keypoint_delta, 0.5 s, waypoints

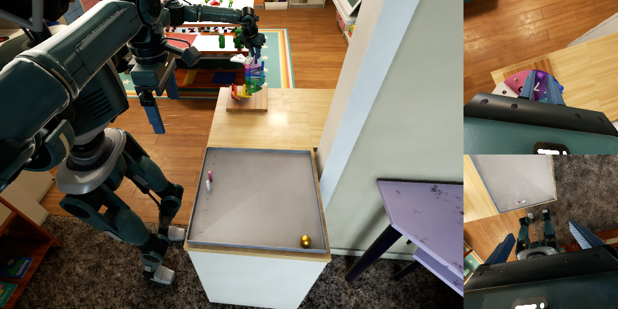R -157 332 444, 0 100 0, -10 0 -100, 110. L 93 575 1188, 21 93 30, 81 0 -58, 22. Base. Camera 801, -3 74 68, 100 4 0

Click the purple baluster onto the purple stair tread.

R500500500 L499475498 B500500500
